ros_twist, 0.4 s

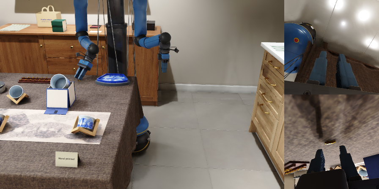R 404 -187 811, 53 -40 -75, 60 80 0, 32. L 331 399 858, 0 0 -100, 98 21 0, 22. Base. Camera 2149 398 1515, -90 -7 -42, -8 100 0

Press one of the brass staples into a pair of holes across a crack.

right_twist: {linear: {x: 0.000, y: -0.001, z: -0.026}, angular: {x: 0.00, y: 0.00, z: 0.00}}
right_gripper: {position: 0.032}
left_twist: {linear: {x: 0.000, y: 0.000, z: 0.000}, angular: {x: 0.00, y: 0.00, z: 0.00}}
left_gripper: {position: 0.022}
cmd_vel: {linear: {x: 0.000, y: 0.000}, angular: {z: 0.000}}
